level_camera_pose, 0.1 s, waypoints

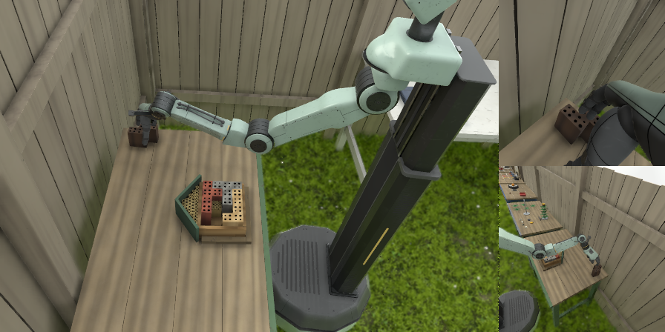R -308 1047 1106, -23 97 -8, -29 1 96, 91, tips 19 1 149, 31 111 150, 8 111 150, -13 48 79. Base. Camera 1174, 8 73 67, 99 -10 0
R423762527477597492471501596091t500500500i500500500m500500500r500500500 B500500500

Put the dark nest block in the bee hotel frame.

R420763540467594500498500600091t500501500i500499500m500499500r500500499 B501500500
